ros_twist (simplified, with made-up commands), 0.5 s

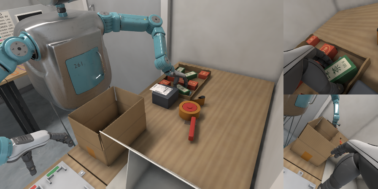R 404 -390 205, 1 19 -98, 14 97 19, 96, tips 15 -12 123, 21 106 124, 4 106 125. L 482 387 30, 19 -8 -98, -37 -93 0, 54, tips 15 -12 124, 21 -81 126, 5 -81 126. Base. Camera 842 -489 645, -50 65 -57, 82 57 -6

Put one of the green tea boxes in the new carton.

right_twist: {linear: {x: 0.000, y: 0.000, z: 0.000}, angular: {x: 0.00, y: 0.00, z: 0.00}}
right_gripper: {position: 0.096}
right_thumb: {thumb_x: 0.000, thumb_y: 0.000, thumb_z: 0.000}
right_index: {index_x: 0.000, index_y: 0.000, index_z: 0.000}
right_middle: {middle_x: 0.000, middle_y: 0.000, middle_z: 0.000}
left_twist: {linear: {x: 0.000, y: 0.000, z: 0.000}, angular: {x: 0.00, y: 0.00, z: 0.00}}
left_gripper: {position: 0.043}
left_thumb: {thumb_x: 0.000, thumb_y: -0.011, thumb_z: 0.000}
left_index: {index_x: 0.000, index_y: 0.010, index_z: 0.000}
left_middle: {middle_x: 0.000, middle_y: 0.014, middle_z: 0.000}
cmd_vel: {linear: {x: 0.000, y: 0.000}, angular: {z: 0.000}}
